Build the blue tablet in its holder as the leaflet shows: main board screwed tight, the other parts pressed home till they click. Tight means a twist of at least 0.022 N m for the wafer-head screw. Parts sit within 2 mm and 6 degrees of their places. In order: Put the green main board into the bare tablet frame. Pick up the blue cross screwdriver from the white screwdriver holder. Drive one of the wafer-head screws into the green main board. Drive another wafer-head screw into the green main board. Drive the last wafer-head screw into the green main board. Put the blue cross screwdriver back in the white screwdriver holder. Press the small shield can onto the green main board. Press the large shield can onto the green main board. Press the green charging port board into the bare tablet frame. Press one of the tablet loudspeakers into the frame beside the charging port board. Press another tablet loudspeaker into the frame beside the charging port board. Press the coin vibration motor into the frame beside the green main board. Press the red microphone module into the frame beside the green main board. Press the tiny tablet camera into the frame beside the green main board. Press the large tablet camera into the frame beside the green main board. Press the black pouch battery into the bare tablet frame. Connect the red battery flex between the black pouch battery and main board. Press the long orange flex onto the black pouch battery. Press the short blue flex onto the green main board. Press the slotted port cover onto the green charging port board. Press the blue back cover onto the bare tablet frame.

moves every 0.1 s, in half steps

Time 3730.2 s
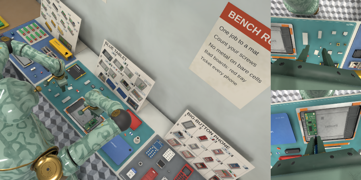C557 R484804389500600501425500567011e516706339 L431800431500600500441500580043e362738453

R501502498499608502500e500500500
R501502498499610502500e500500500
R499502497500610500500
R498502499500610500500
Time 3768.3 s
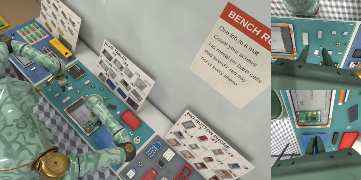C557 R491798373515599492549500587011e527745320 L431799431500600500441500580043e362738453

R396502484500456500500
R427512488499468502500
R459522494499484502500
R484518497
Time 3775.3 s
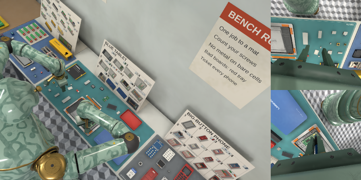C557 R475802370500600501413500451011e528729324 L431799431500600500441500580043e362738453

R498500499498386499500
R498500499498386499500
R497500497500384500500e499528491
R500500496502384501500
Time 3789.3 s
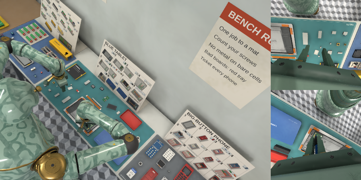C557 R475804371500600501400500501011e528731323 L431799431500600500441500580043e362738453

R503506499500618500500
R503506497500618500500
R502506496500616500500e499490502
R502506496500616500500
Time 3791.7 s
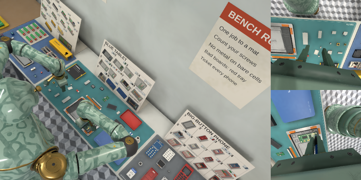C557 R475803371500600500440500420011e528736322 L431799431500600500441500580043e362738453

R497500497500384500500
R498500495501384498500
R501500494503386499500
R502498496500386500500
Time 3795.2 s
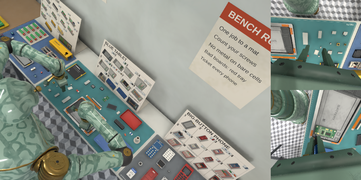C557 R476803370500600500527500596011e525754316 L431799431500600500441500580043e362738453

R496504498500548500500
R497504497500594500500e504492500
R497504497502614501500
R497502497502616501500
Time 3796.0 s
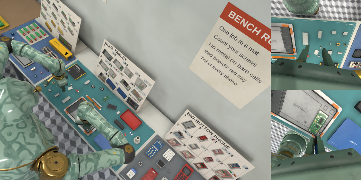C557 R475804369500600501600500491011e527747318 L431799431500600500441500580043e362738453

R496504500500618500500
R497504501499618502500
R497504501499616502500
R499504502499616502500
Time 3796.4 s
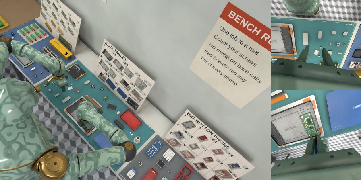C557 R475804370499600501560501420011e527743319 L431799431500600500441500580043e362738453

R497504501500618500500e501486507
R499504502500618500500
R500504500500616500500
R502504501499616502500
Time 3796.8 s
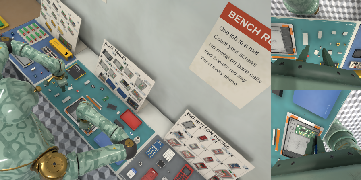C557 R475804370500600501479501402011e528739321 L431799431500600500441500580043e362738453

R501504503497618501500
R502504501497618501500e499486508
R501504498500618500500
R503504499500618500500
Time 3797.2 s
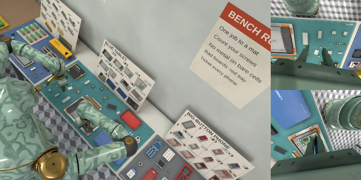C557 R475804371500600501413500451011e528735322 L431799431500600500441500580043e362738453

R503504499499616502500
R503504499499616502500
R502504496500618500500e501486503
R502504496500618500500
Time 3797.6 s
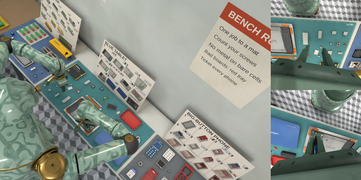C557 R476804371500600501406500533011e528731323 L431799431500600500441500580043e362738453

R502504496499616502500
R502504496499616502500
R500504496499618502500
R500504496499610502500e498490504
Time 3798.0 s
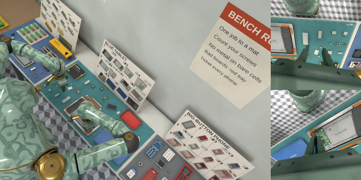C557 R476804370500600501462499593011e528727324 L431799431500600500441500580043e362738453

R500504496499570502500
R499504497500528500500
hold
hold
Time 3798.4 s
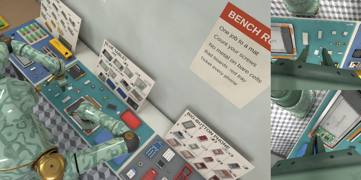C557 R476804370500600501493499600011e528726324 L431799431500600500441500580043e362738453

R498498499
R500494500497492501500
R500494500500454500500
R499496502500412500500
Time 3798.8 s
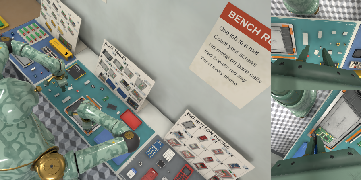C557 R476803370500600500480499598011e528726324 L431799431500600500441500580043e362738453

R497498503500390500500
R497498503500388500500e499524497
R497500501501388498500
R496500500501386498500
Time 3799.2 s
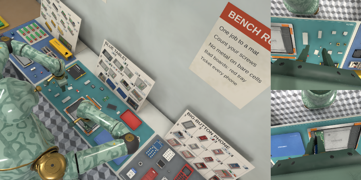C557 R476803371500600500415499553011e528730323 L431799431500600500441500580043e362738453

R497500501500386500500
R498500499500386500500
R497500497503388499500
R497498497504388500500e502528486
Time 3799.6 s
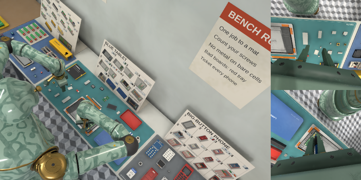C557 R475803371499600501404500473011e528734322 L431799431500600500441500580043e362738453

R499498497506386502500
R500500496505386504500
R500500496505386504500
R502500496504386506500
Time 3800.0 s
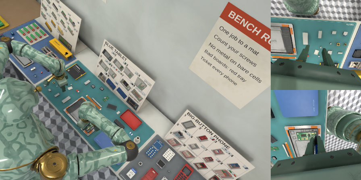C557 R475803370496600503446500416011e529740318 L431799431500600500441500580043e362738453

R503500499502386505500
R503500499499386506500
R502498501499386506500
R501500503498388506500e490520513
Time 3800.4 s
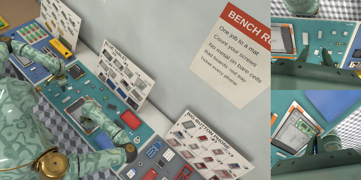C557 R476803370490599496535500407011e528743317 L431799431500600500441500580043e362738453

R500500504496388505500
R499500502496386505500
R498498504494386504500
R497498503495386502500
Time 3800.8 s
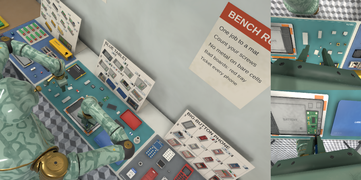C557 R476803371494599486593500463011e525746322 L431799431500600500441500580043e362738453

R495500502496386500500
R496500500498386499500e482522523
R496500498498388499500
R497498497500390500500
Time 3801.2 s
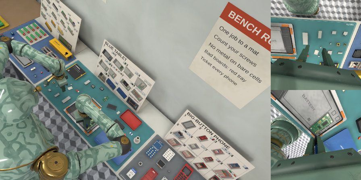C557 R475803371507599484590500543011e522750328 L431800431500600500441500580043e362738453

R495500496501398498500
R495500496501412498500
R497500497500432500500e492526492
R499498497500454500500
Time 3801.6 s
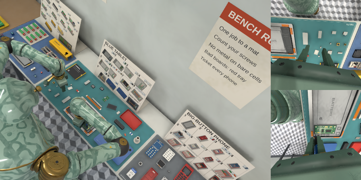C557 R474803370515599493545500589011e520755327 L431799431500600500441500580043e362738453

R501500498500476500500
hold
hold
hold
hold
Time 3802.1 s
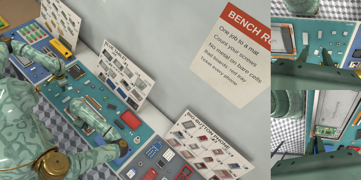C557 R474803370516599494536500593011e520756326 L431799431500600500441500580043e362738453

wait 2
R499500502498498499500
hold
R500502500
R501504498
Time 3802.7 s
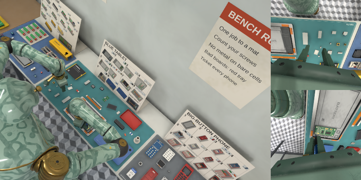C557 R474803371517598494535500594011e519756327 L431799431500600500441500580043e362738453

hold
hold
hold
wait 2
R500502500500510500500
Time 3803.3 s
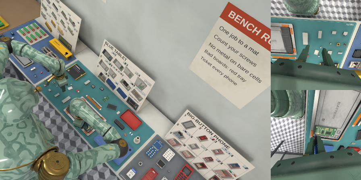C557 R474804371516598494535500594011e519756326 L431799431500600500441500580043e362738453

R500504500500524500500
R500506500500536500500
R500506500502540501500
R500506500502540501500
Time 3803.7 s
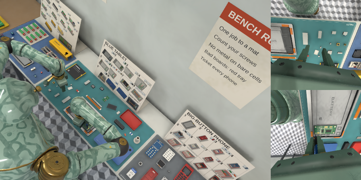C557 R474804371515598490555500584011e520754327 L431799431500600500441500580043e362738453

R500506500500540500500
R500506500500540500500
R502504501500540500500
R503504499502542501500
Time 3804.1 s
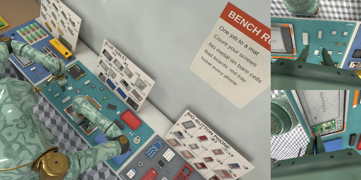C557 R475804371512598486576500565011e521751328 L431799431500600500441500580043e362738453

R503506499502542501500
R502506501500540500500
R502506501500540500500
R500506500501540498500
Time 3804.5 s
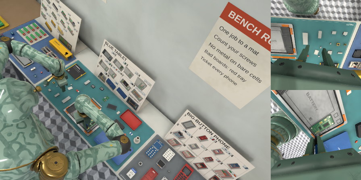C557 R475804371507598483591500540011e522749328 L431799431500600500441500580043e362738453

R500504500501540498500
R500504500500532500500
hold
hold
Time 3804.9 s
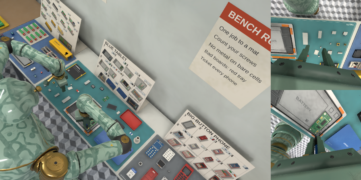C557 R475804371504598482598500520011e522747328 L431799431500600500441500580043e362738453

hold
hold
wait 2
R501504498502510501500
R501506498502524501500
